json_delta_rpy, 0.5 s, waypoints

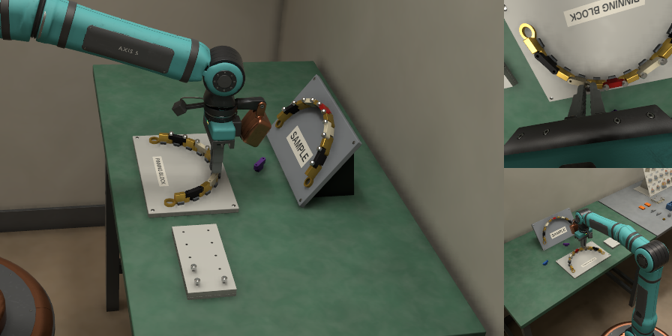R 654 91 55, 0 0 -100, -28 96 0, 10. Camera 738 -1436 1027, 0 84 -54, 99 6 9

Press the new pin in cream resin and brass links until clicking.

{"arm": {"position": {"x": 0.0, "y": 0.0, "z": 3.3}, "grip": 0.22}}
